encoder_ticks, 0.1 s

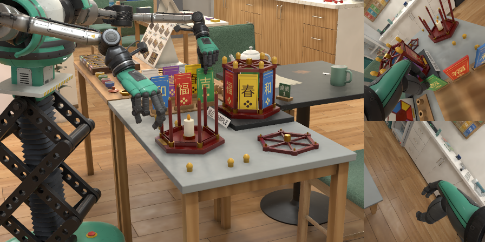R joints -21 107 14 105 65 -53 66, 512 -461 986, 2 -1 -100, 87 -50 2, 50, tips 15 14 124, 24 79 125, 6 80 125, -10 40 66, -22 39 59. L joints 66 64 -61 69 111 -70 -65, 541 390 922, 0 0 -100, -49 87 0, 0, tips 15 -39 124, 16 -54 125, 6 -44 66, -10 -40 59, -21 -40 54. Torso joints 277. Base. Camera 830 -1666 1398, -18 93 -32, 98 18 -3
1809,3263,2208,3246,2792,1449,2801,50,15,14,124,24,79,125,6,80,125,-10,40,66,-22,39,59,2801,2780,1350,2839,3311,1255,1308,0,15,-39,124,16,-54,125,6,-44,66,-10,-40,59,-21,-40,54,277,0,0,2048

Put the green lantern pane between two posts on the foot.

1809,3263,2208,3246,2792,1449,2801,51,15,13,124,24,79,125,6,80,125,-10,40,66,-21,39,59,2836,2788,1365,2853,3301,1213,1342,0,15,-47,121,17,-46,123,6,-44,65,-10,-41,58,-21,-41,53,277,0,0,2048
